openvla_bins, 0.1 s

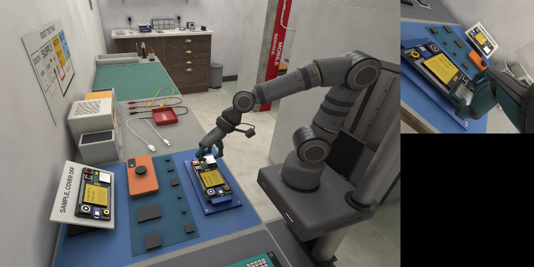R 30 86 725, -1 84 54, -95 16 -27, 16, tips 14 19 91, 14 58 92, 6 37 54. Base. Camera 503, 1 -84 -54

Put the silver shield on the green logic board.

127 130 129 126 128 128 1 128 128 128 128 128 128 128 128 128 128 128 128
